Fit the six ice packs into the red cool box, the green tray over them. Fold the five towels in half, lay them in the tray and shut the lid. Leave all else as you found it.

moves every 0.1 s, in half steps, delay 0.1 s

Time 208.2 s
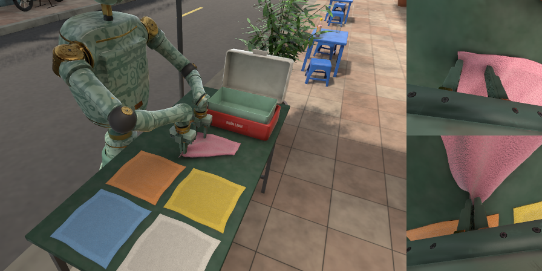C536 R481705502500600500589500454004e433627453 L500712545500600500594500465040e485650616

hold
L500504500500500500497
hold
hold
L500504500500500500497
hold
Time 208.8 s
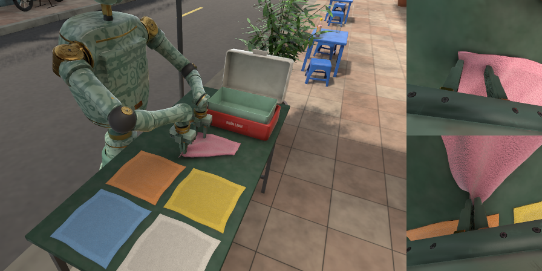C536 R481705502500600500589500454004e433627453 L500712545500600500594500465036e485650616

L500504500500500500497
hold
L500504500500500500497
hold
L500504500501500499497
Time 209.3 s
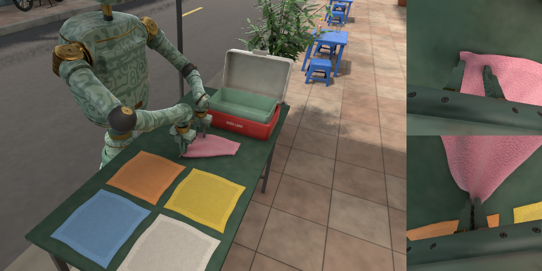C536 R481705502500600500589500454004e433627453 L500712545500600500594500465033e485650616

hold
L499504501500500500497
hold
L500504500500500500497
hold
